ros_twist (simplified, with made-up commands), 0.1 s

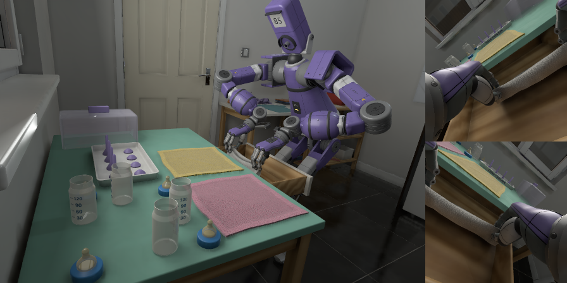R 443 34 743, 23 0 -97, 97 1 23, 4, tips 16 43 122, 20 62 126, 3 62 126, -13 55 122. L 442 230 744, 24 0 -97, -97 -1 -24, 5, tips 17 -41 122, 21 -61 126, 4 -60 126, -12 -54 122. Base. Camera 1076 985 1142, -46 -84 -30, -89 46 7

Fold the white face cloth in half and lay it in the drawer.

right_twist: {linear: {x: -0.050, y: -0.001, z: -0.044}, angular: {x: -0.02, y: 0.20, z: 0.00}}
right_gripper: {position: 0.000}
right_thumb: {thumb_x: 0.000, thumb_y: 0.000, thumb_z: 0.000}
right_index: {index_x: 0.000, index_y: 0.000, index_z: 0.000}
right_middle: {middle_x: 0.000, middle_y: 0.000, middle_z: 0.000}
right_ring: {ring_x: 0.000, ring_y: 0.000, ring_z: 0.000}
left_twist: {linear: {x: -0.054, y: 0.001, z: -0.046}, angular: {x: 0.06, y: 0.24, z: 0.00}}
left_gripper: {position: 0.000}
left_thumb: {thumb_x: 0.000, thumb_y: 0.000, thumb_z: 0.000}
left_index: {index_x: 0.000, index_y: 0.000, index_z: 0.000}
left_middle: {middle_x: 0.000, middle_y: 0.000, middle_z: 0.000}
left_ring: {ring_x: 0.000, ring_y: 0.000, ring_z: 0.000}
cmd_vel: {linear: {x: 0.000, y: 0.000}, angular: {z: 0.00}}
